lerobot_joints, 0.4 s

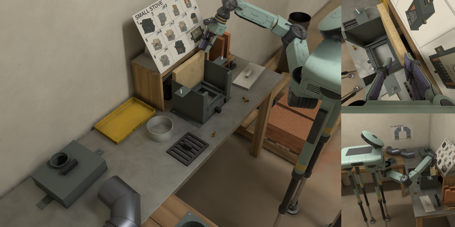R joints 61 99 -65 92 -67 89 -27, 766 -36 299, 22 42 -88, 90 -44 1, 30. Torso joints 614. Base. Camera -62 1156 1266, 48 -52 -71, -76 -65 -4
{"j1.pos": 61.2, "j2.pos": 98.5, "j3.pos": -65.0, "j4.pos": 91.6, "j5.pos": -66.9, "j6.pos": 89.0, "j7.pos": -27.3, "grip.pos": 25, "t1.pos": 614.2, "forward.pos": 0.0, "left.pos": 0.0, "turn_left.pos": 0.0}

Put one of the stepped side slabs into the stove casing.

{"j1.pos": 71.6, "j2.pos": 98.1, "j3.pos": -66.3, "j4.pos": 93.2, "j5.pos": -72.6, "j6.pos": 83.3, "j7.pos": -14.1, "grip.pos": 35, "t1.pos": 614.2, "forward.pos": -0.2, "left.pos": 0.2, "turn_left.pos": 0.0}
